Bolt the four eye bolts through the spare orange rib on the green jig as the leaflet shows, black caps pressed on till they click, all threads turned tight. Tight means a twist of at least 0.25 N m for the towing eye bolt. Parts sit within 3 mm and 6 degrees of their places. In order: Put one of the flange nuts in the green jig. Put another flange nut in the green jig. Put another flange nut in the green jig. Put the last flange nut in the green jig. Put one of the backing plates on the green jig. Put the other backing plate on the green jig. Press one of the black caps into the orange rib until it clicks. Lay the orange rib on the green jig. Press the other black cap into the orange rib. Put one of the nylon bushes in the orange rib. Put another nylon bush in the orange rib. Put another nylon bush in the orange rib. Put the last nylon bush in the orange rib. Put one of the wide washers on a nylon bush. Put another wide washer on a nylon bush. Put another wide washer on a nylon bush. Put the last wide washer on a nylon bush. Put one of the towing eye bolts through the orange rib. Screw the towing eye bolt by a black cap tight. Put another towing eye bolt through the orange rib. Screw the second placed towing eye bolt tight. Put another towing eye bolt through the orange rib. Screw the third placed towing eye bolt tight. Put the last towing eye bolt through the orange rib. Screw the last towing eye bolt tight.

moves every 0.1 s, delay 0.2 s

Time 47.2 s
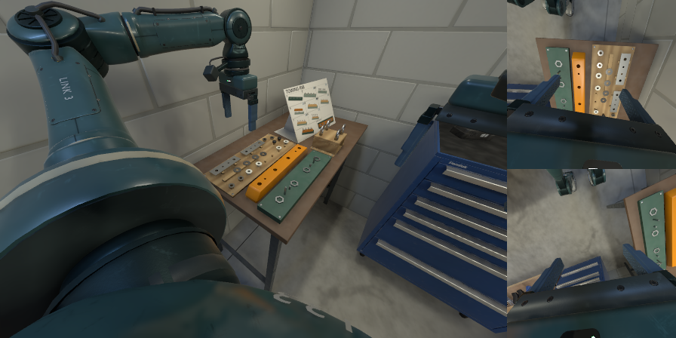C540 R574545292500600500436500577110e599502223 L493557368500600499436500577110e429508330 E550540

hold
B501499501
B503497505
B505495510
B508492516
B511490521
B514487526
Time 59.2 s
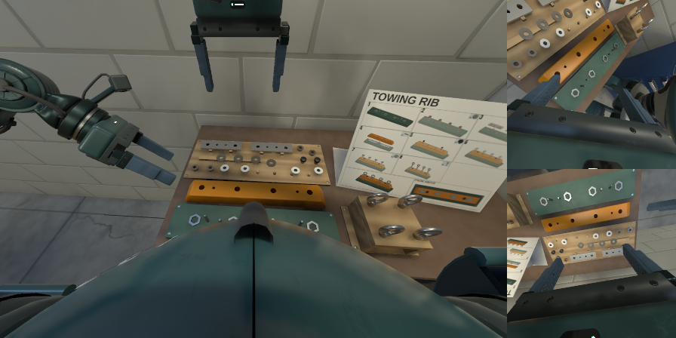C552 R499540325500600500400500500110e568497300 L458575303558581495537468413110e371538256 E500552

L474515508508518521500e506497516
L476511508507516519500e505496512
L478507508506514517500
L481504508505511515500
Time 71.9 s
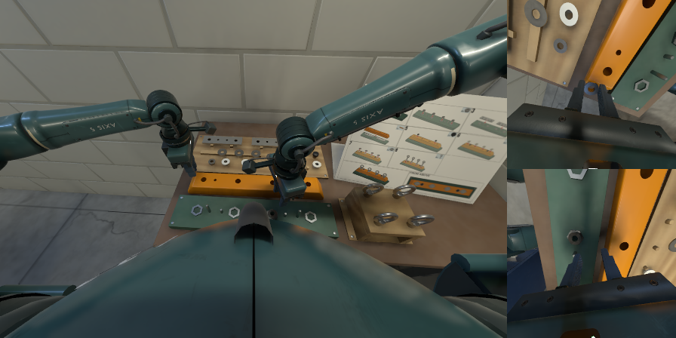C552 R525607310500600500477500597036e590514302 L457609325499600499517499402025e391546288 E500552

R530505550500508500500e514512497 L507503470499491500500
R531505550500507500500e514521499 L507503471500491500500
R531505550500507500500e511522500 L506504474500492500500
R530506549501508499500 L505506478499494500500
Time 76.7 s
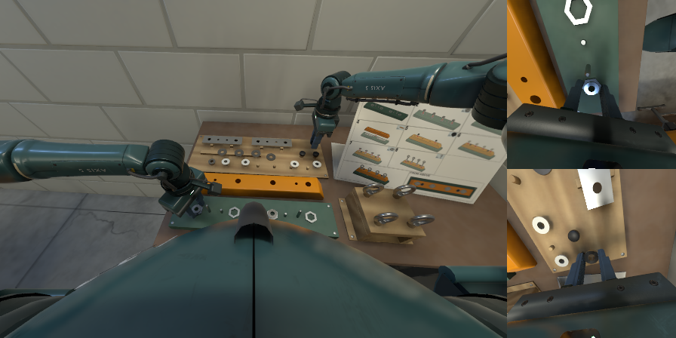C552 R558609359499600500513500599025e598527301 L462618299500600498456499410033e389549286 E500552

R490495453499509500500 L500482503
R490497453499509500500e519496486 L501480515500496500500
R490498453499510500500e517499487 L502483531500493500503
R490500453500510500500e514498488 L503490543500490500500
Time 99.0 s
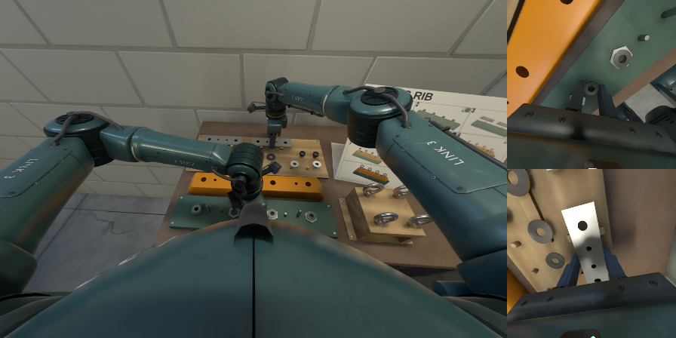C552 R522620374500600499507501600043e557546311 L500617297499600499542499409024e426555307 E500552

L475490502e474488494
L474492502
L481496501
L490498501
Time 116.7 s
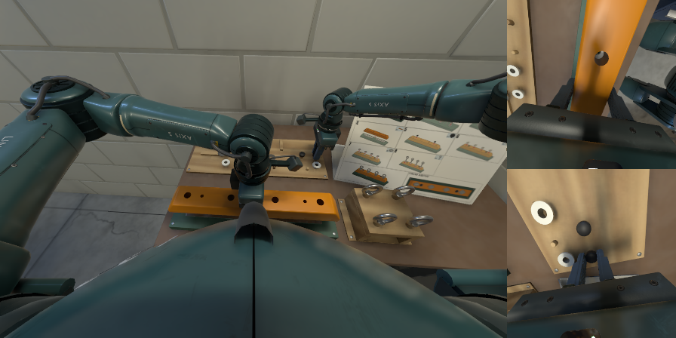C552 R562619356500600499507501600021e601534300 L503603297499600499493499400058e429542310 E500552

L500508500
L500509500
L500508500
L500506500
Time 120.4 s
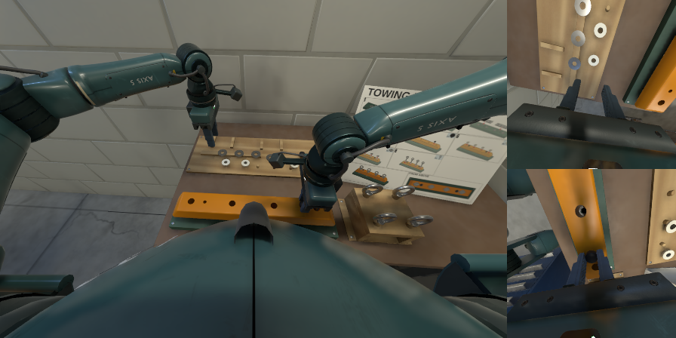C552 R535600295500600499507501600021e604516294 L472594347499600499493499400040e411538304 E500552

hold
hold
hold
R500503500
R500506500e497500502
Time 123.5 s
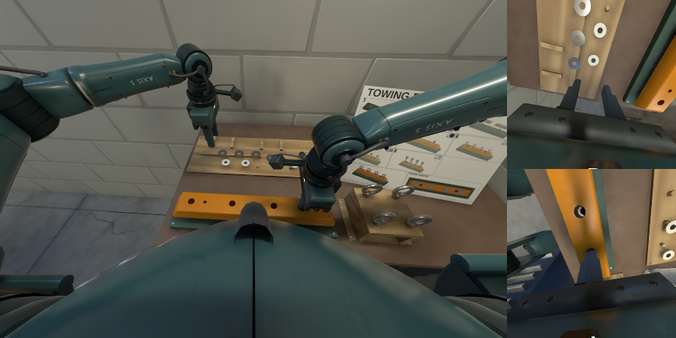C552 R535601296500600500507500600000e604516295 L472594348499600499493499400040e411538304 E500552

R500504500
R500500500
R500495500
R501490502
R504489517e505493494
R508492534500500500532e505497495
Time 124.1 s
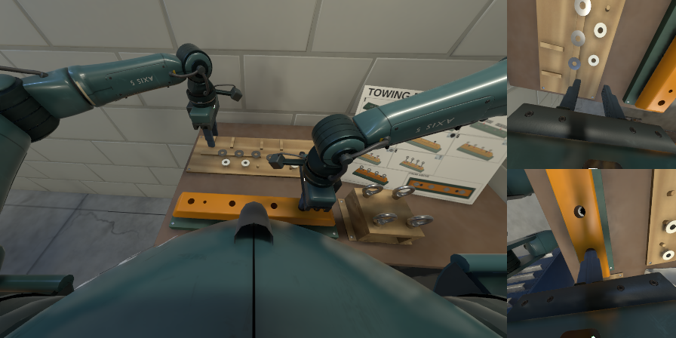C552 R535600296500600500507500600000e604516294 L472594347499600499493499400040e411538304 E500552

R511500546e504503498
R512508549
R512512550
R511513550
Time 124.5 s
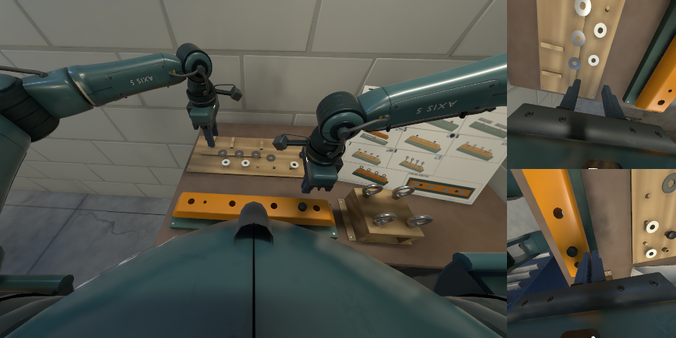C552 R539597310500600499507501600013e606516293 L472594347499600499493499400040e411538304 E500552

R511515550
R512515550
R512515550e487513512
R511514549e484512513
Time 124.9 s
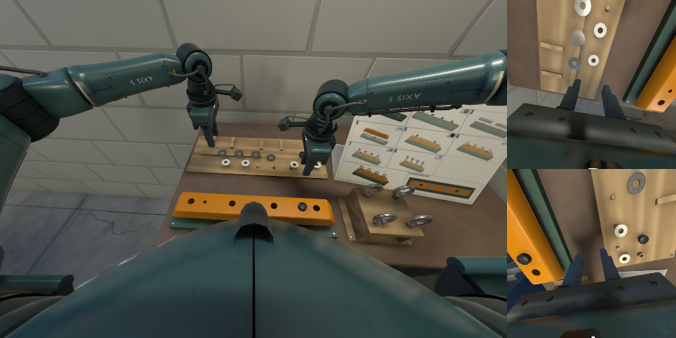C552 R544603331500600499507501600032e603522297 L472594347499600499493499400040e411538304 E500552

R509512542e484512512
R508510535e487512509
R506507527e489509507
R503504518
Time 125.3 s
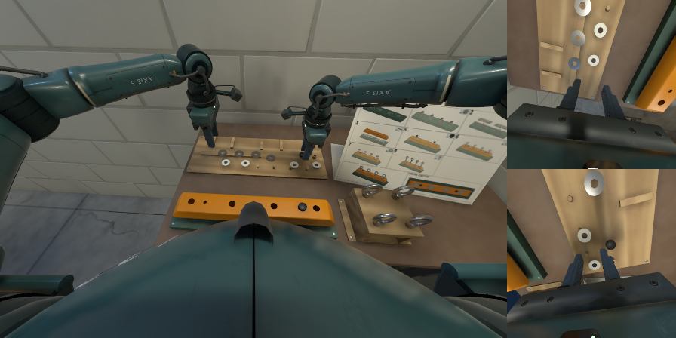C552 R548609350500600499507501600032e597528302 L472594347499600499493499400040e411538304 E500552

R501501509
hold
R500500501
hold
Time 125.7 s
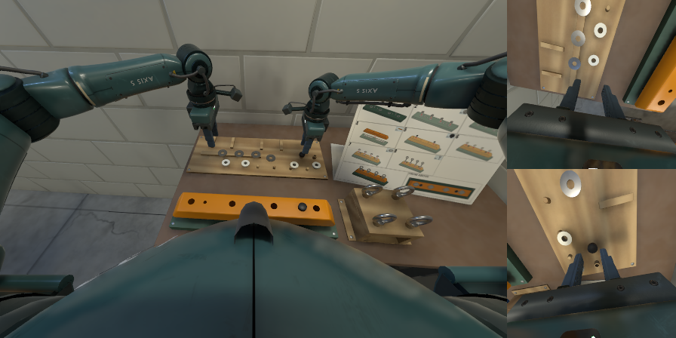C552 R550610357500600499507501600032e595530303 L472594347499600499493499400040e411538304 E500552

R500502500
R500508500
R500516500
R500519500
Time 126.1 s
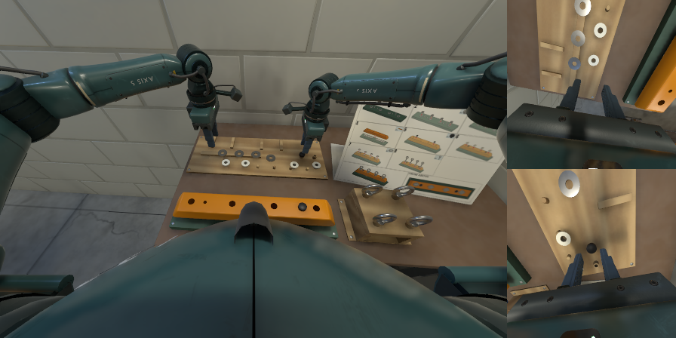C552 R550611357500600500507500600032e595530303 L472594347499600499493499400040e411538304 E500552

R500517500
R499512500
R500508499
R500504500
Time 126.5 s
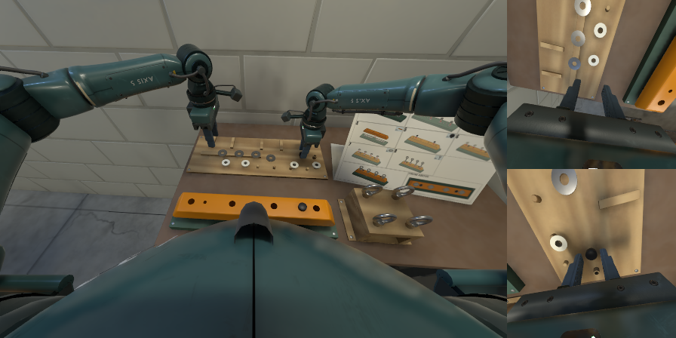C552 R549618357500600500507500600032e593534304 L472594347499600499493499400040e411538304 E500552

hold
hold
R500500500500500500480
hold
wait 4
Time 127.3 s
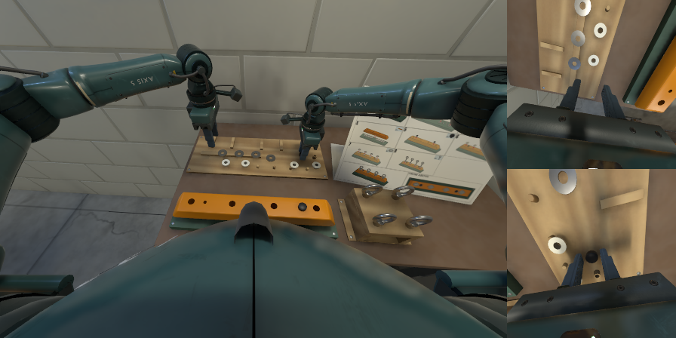C552 R549619357500600500507500600032e593535304 L472594347499600499493499400040e411538304 E500552

hold
hold
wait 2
R500489500 L503509500
R499478498 L506518500
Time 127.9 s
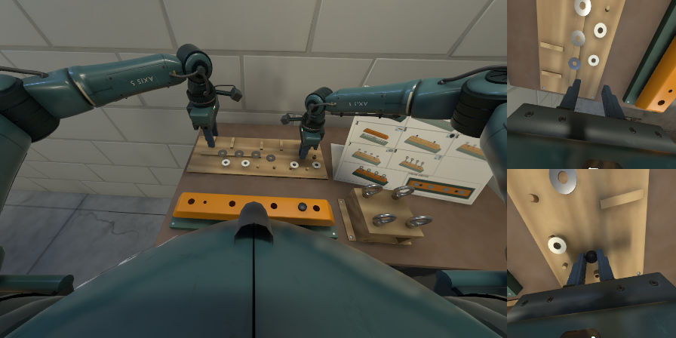C552 R549619357500600500507500600021e593535304 L472594347499600499493499400040e411538304 E500552

R494469488 L508522499
R487468476 L507521499
R479473465 L508522499
R473481459e502480495 L507522500
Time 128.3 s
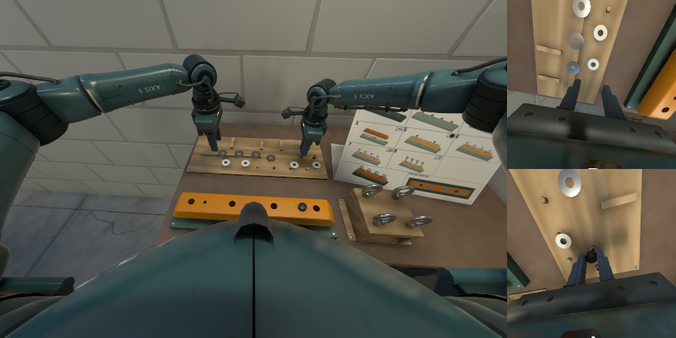C552 R548610354500600500507500600021e597528302 L474601347499600499493499400040e413542305 E500552

R469487458e497483498 L506520500
R464490459e490487502 L505516500
R460492462e482489506 L504513499
R457494465 L503510500
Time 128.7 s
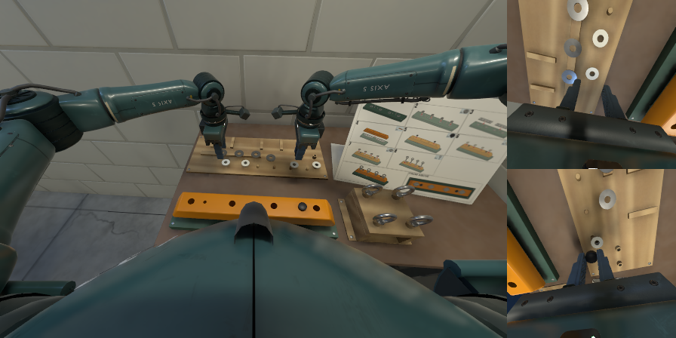C552 R536602337500600500507500600021e596521301 L477610347499600499493499400040e416546306 E500552

R455495467 L501506500
R453496469
R452496471
R451497473
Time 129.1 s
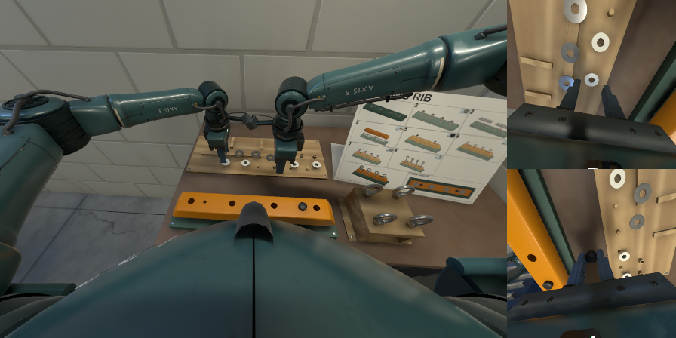C552 R518599322500600500507500600021e583517305 L478613347499600499493499400040e417547306 E500552

R451497475e455496507
R451497476e454496504
R450497477
R451498478
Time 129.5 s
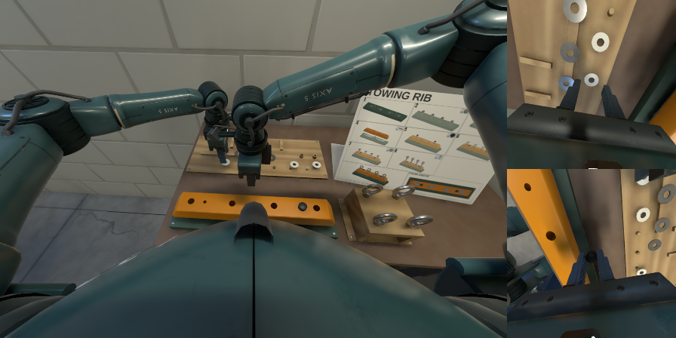C552 R498598311501600500507500600021e564516308 L478613347499600499493499400040e417547306 E500552

R457499481
R464499484
R473499488
R481499492
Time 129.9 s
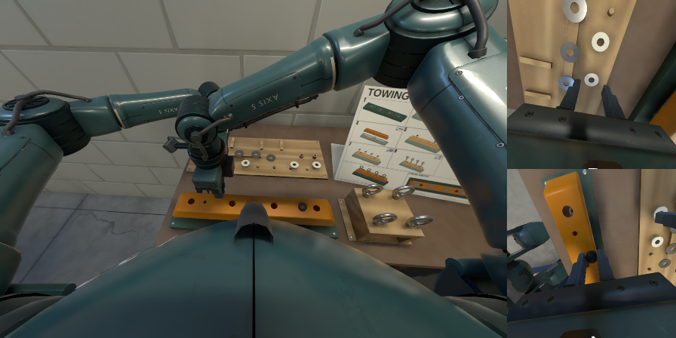C552 R478597303501600500507500600021e546517307 L478613347499600499493499400040e417547306 E500552

R491499496
hold
R500500500
hold
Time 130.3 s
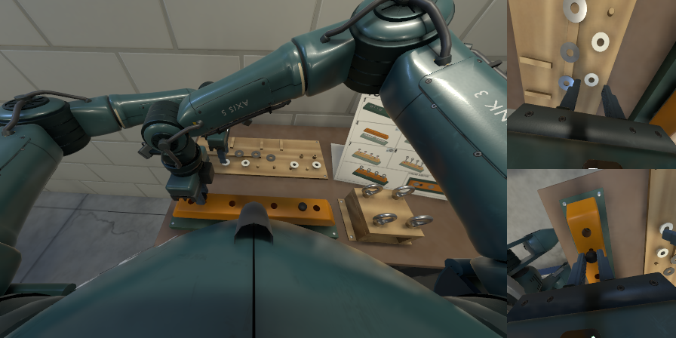C552 R471597300500600500507500600021e542518307 L478613347499600499493499400040e417547306 E500552

R500501500 L500501500
R500504500 L500508500
R500506499 L500515500
R500506500 L500517500
R500505500 L501514500
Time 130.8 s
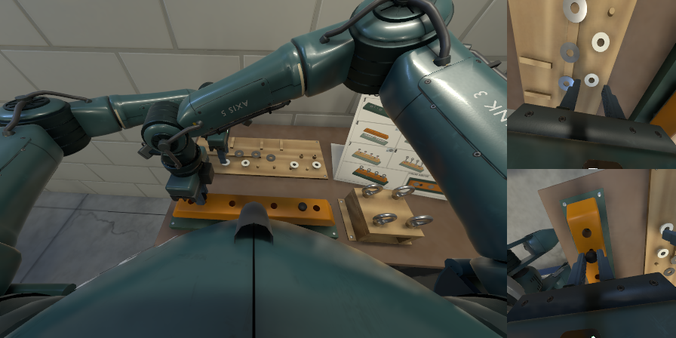C552 R471598300500600500507500600021e542518307 L478614347499600499493499400040e417547306 E500552

R500504500 L501511500
R500504500 L500507500500500500480
R500503500 L500504500
R500502500
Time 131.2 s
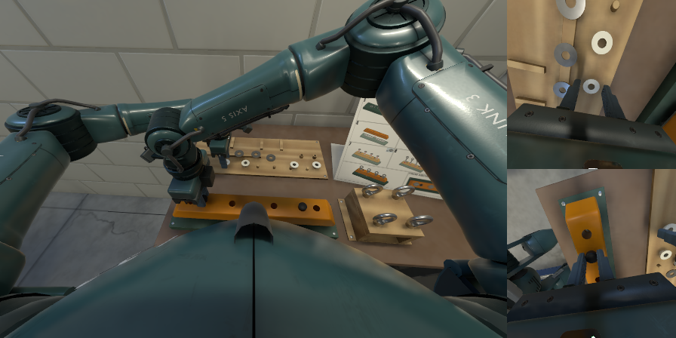C552 R471600300500600500507500600021e541520307 L478621347499600499493499400039e418551305 E500552

hold
hold
hold
R500503500
R500506500
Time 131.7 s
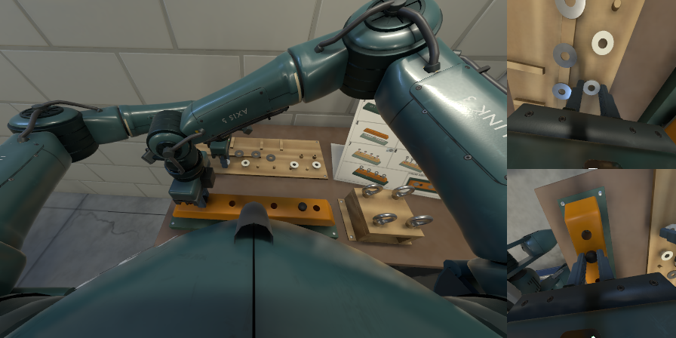C552 R471601300500600500507500600021e541520307 L479621347499600499493499400028e418551306 E500552

R500508500
R500508500
hold
hold
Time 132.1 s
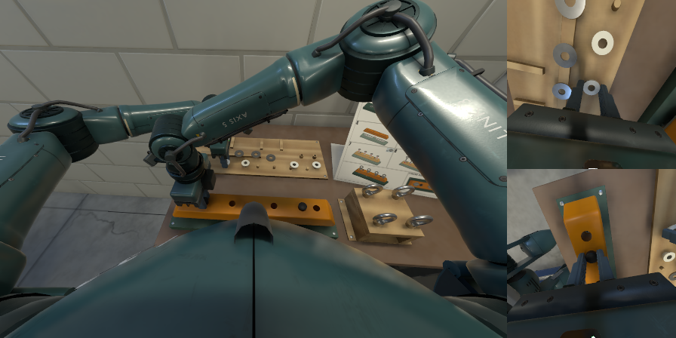C552 R471603300500600500507500600021e540521307 L478622347499600499493499400028e418551306 E500552

hold
R500503500499500500510
R500501500499500500508 L499499501
R500500500 L499492501
R500498500 L498484499
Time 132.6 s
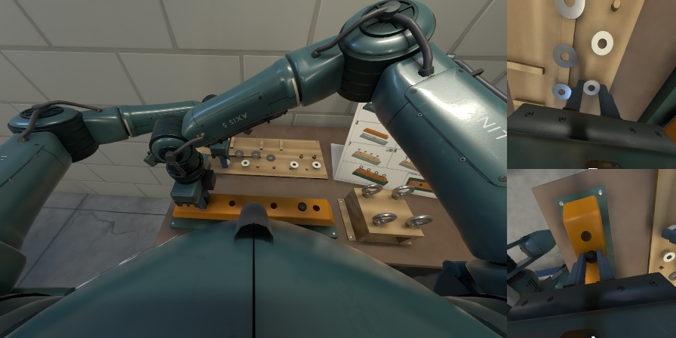C552 R471603300500600499507500600029e541521307 L479621347499600499493499400028e418551306 E500552

R500491500 L489478494
R503483502 L477478489e474484490
R516481511500499500500 L467480485
R531485520500497500511 L463483482
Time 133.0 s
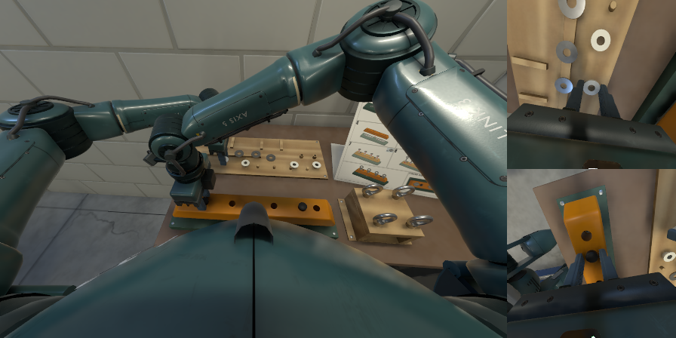C552 R471600300500600499507501600029e542519307 L475615345499600499493499400028e412546304 E500552

R543496528500497500500 L461485480
R547506530500497500500 L462486478
R547511531500496500500e543504502 L463486474
R548513532500496500500e543503499 L466486470
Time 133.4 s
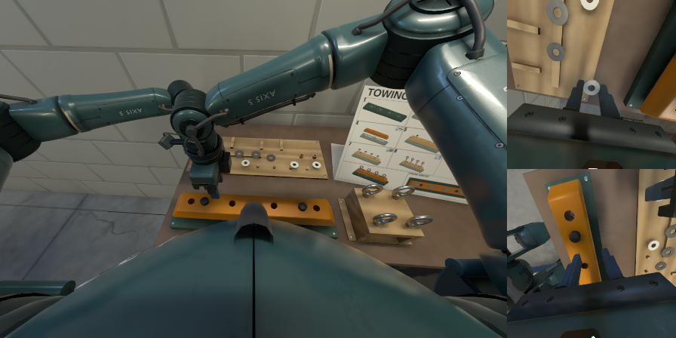C552 R485596309500600500504500600040e559518309 L460608338500600499493499400028e396542294 E500552

R547514531500497500500 L476487466
R548514531500497499500 L486488463
R548515532500497499500 L499489461
R547515531500496500500 L510491461
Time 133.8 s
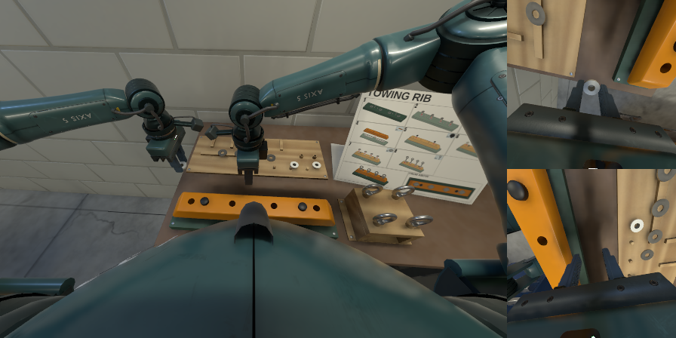C552 R506602322500600499499501600040e576520308 L447602324500600499493499400028e384540281 E500552

R547514531500496500500 L520493463
R547514531501497500500 L526496467
R542512528501497500500 L526499473e510498514
R536510524 L523501479e512498515
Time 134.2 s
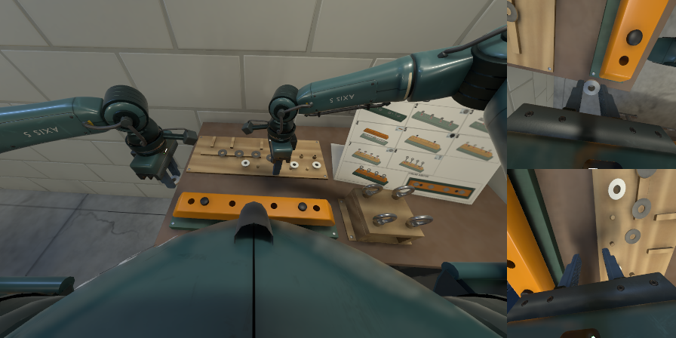C552 R523607333500600499494501600040e587524306 L451598310499600499493499400028e383539279 E500552

R526507517500498499500 L518501485
R518504511 L512501490
R509502506 L506501494
hold
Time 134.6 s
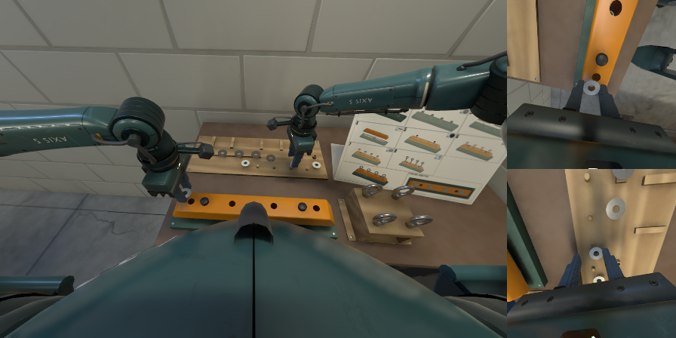C552 R539612344500600499489500599040e595529303 L461598300499600499493499400028e388539286 E500552

hold
hold
R499507500 L500503501
R499514500 L500506501
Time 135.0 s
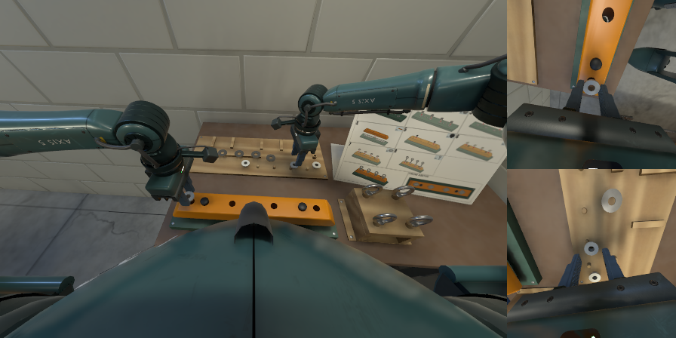C552 R541612345500600500490500599040e595529303 L462598299499600499493499400028e388539286 E500552

R500517499 L500507500
R500515500 L500505500
R500512500 L500504500
R500507500500500500480 L500503500
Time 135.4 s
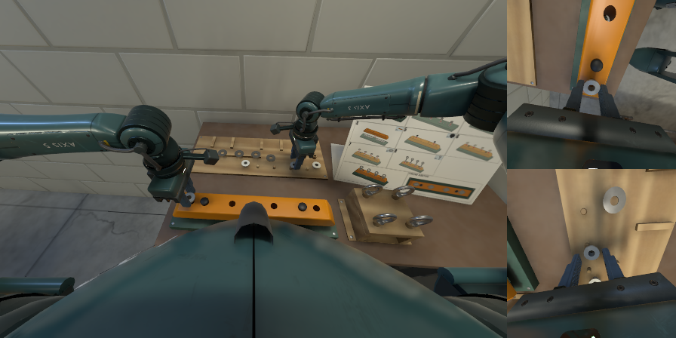C552 R541617345500600500490500599040e595531303 L462600299499600499493499400028e388540286 E500552

R500503500 L500503500
L500502500
hold
hold
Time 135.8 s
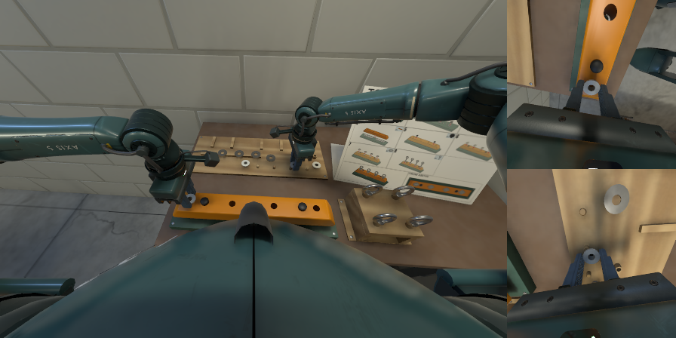C552 R540620345500600500490500599029e594533304 L462602299499600499493499400028e388541286 E500552

R500495500 L500503500
R500489499 L500505500
R500484496e504489497 L500505500
R501483491500501500500e505486496 L500504500500500500510
R501482485500502500500 L500503500500500500509
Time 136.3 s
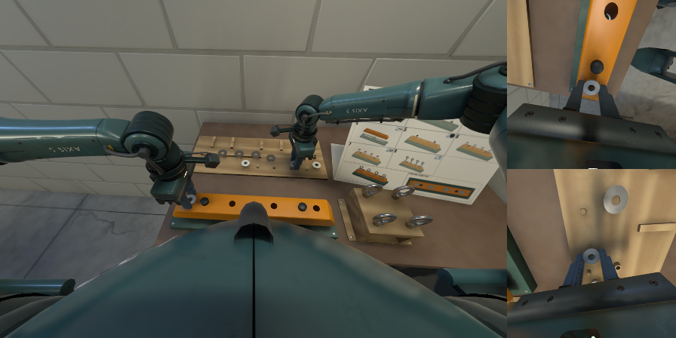C552 R540617344500600500490500599029e595531303 L462603299499600499493499400028e388542286 E500552

R502481479500502500500
R502481475500502500500
R503483472499503500500 L500499500
R502485469499504500500 L500492500
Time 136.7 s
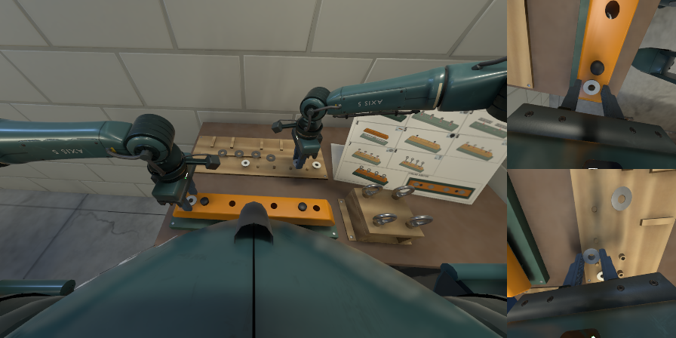C552 R541610339500600500491500600029e598526301 L462604299499600499493499400037e388542286 E500552

R502486469 L502485502
R502486468500503500500 L512486516
R503487468500503500500e513488487 L523492532500500500503
R503489469499504500500 L530502541
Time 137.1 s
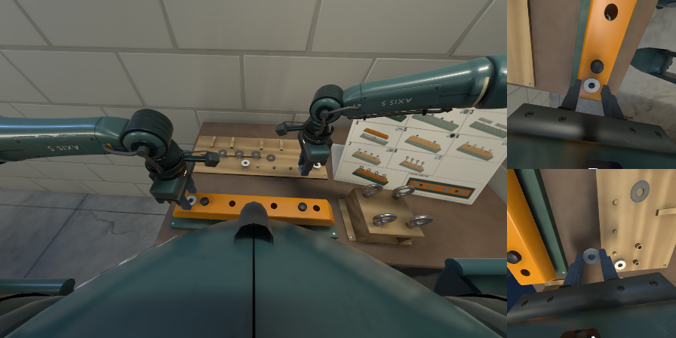C552 R542603325500600500496500600029e606520294 L463600300499600499493499400037e390540288 E500552

R503489468499503500500 L533509545e536503529
R503490468499503500500 L533515545e539504527
R502491469500503500500 L533517545
R502494473500503500500 L533518545
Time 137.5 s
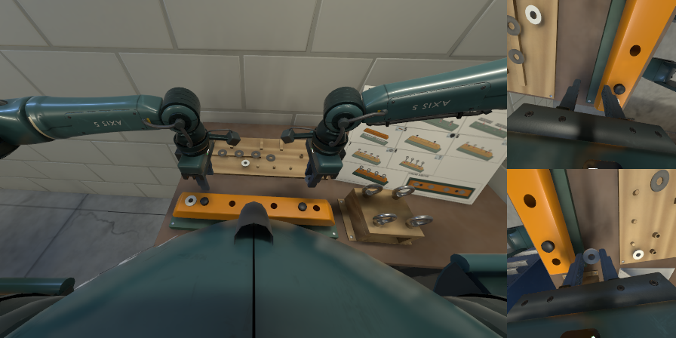C552 R543598312500600500501500600029e610517290 L474601315499600498493498400040e401541297 E500552

R502496476 L533518545
R502499481499502500500 L529517540
R501501484 L524515534
R501504488 L518511525
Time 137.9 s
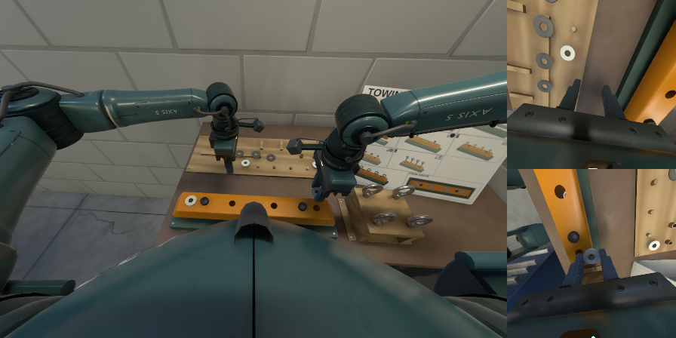C552 R544595299500600500505500600029e614516286 L489609336499600498493498400040e423545308 E500552

R500505492500501500500 L512508517
R500503495 L506504509
hold
R500500500
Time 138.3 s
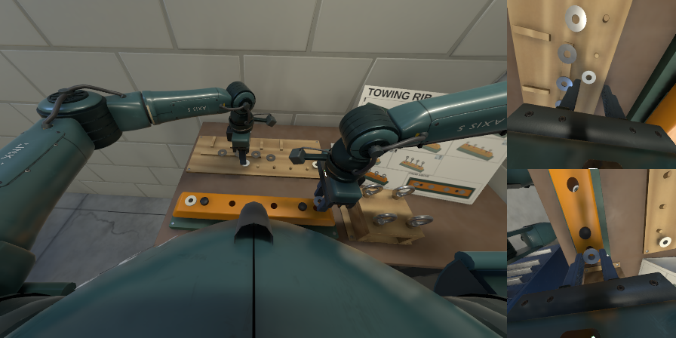C552 R544597295500600500507500600029e614516286 L496613346499600498493498400040e432547310 E500552

hold
L500502500
R500503500e498498501 L500508500
R500506500 L500514500
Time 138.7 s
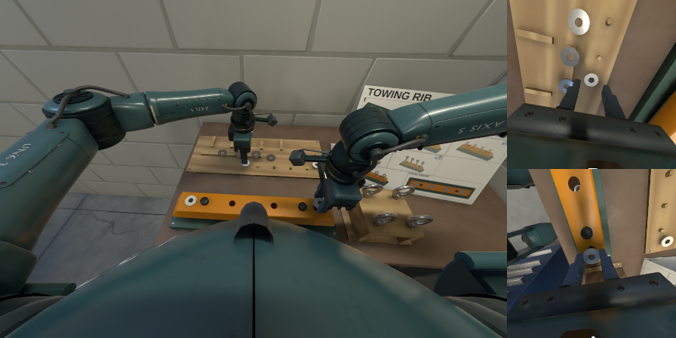C552 R544597295500600500507500600029e614516286 L496613346499600499493499400040e432547310 E500552

R500507501 L500517500
R500506500 L500515501
R500504500 L500512500
R500503500 L500507500500500500480
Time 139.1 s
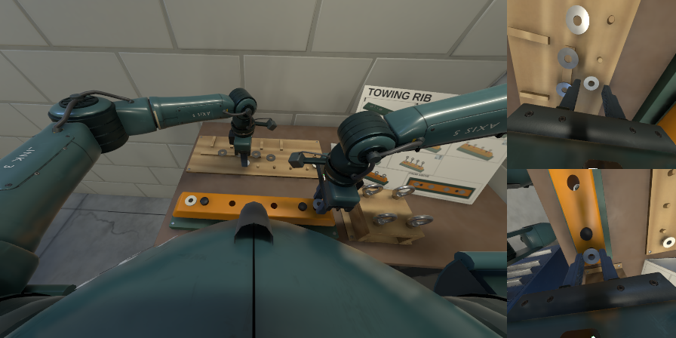C552 R544599295500600500507500600029e614517287 L496619346499600499493499400040e432550310 E500552

R500503500 L500503500
hold
R500501500
hold
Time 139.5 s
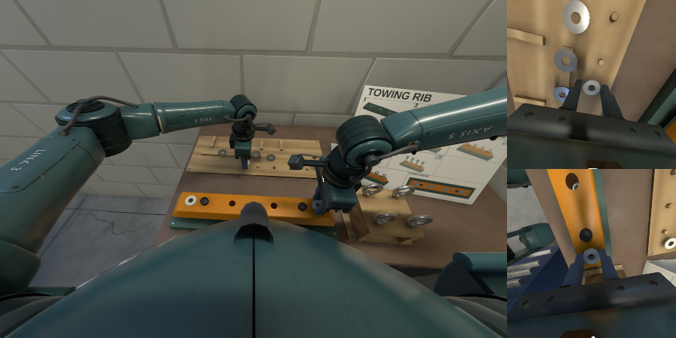C552 R544600295500600500507500600029e613517287 L496621346499600499493499400030e433551310 E500552

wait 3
R500503500 L500493500
R500505500 L500486499
R500505500 L499482497
R500504500500500500510 L499482493
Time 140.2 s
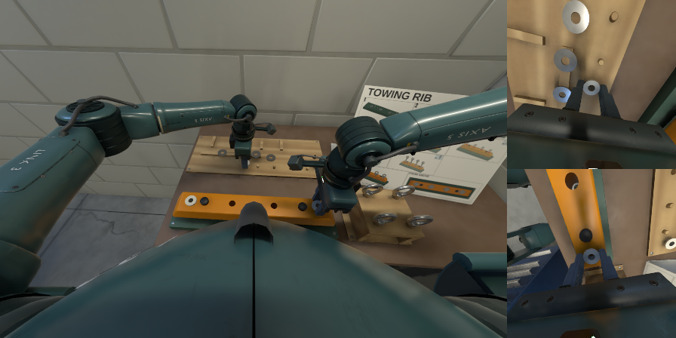C552 R544601295500600500507500600029e613518287 L496619346499600499493499400029e432550310 E500552

R500502500500500500508 L498480487
R500501500 L498479481
L496481476
R500499500 L496484473
